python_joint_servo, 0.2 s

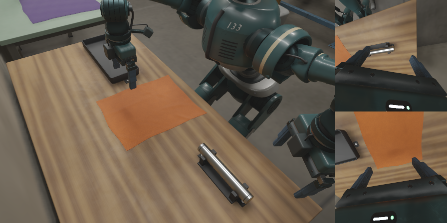R joints 110 14 -92 78 -71 97 -115, 480 -24 167, 0 0 -100, 0 100 0, 110. L joints 34 104 -14 103 114 -104 -14, 316 474 184, 2 -14 -99, 44 89 -11, 110. Torso joints 252. Base. Camera 695 558 640, -38 -57 -73, -85 53 2
right.servo_j([1.928, 0.245, -1.609, 1.364, -1.240, 1.688, -2.010])
right.gripper.move(0.110)
left.servo_j([0.587, 1.814, -0.237, 1.794, 1.996, -1.822, -0.248])
left.gripper.move(0.110)
torso.move(0.252)
base.move(0.000, 0.000, 0.000)

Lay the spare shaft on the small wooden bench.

right.servo_j([1.929, 0.245, -1.608, 1.363, -1.240, 1.689, -2.010])
left.servo_j([0.764, 1.714, -0.397, 1.828, 1.941, -1.859, -0.380])
